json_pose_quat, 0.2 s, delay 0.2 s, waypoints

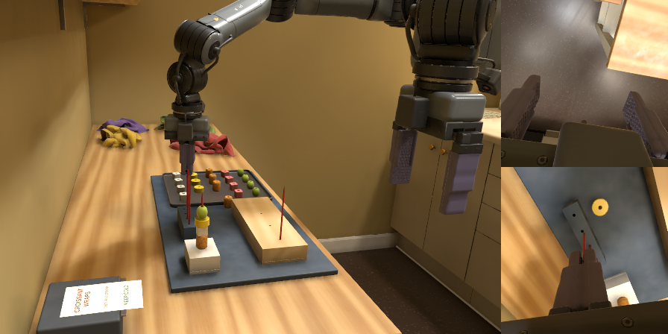R 615 -155 161, 0 -1 -100, -96 26 0, 3. L 391 372 293, 0 0 -100, 0 -100 0, 94. Base. Camera 746 806 471, -27 -92 -30, -96 27 4
{"right": {"position": [0.615, -0.155, 0.161], "rotation": [0.001, 0.607, -0.795, 0.003], "gripper": 0.003}, "left": {"position": [0.391, 0.372, 0.293], "rotation": [0.000, 1.000, 0.000, 0.000], "gripper": 0.094}, "base": [0.000, 0.000, 0.000]}

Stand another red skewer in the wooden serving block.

{"right": {"position": [0.548, -0.120, 0.167], "rotation": [0.003, 0.607, -0.794, 0.002], "gripper": 0.000}, "left": {"position": [0.390, 0.372, 0.293]}, "base": [0.000, 0.001, 0.000]}
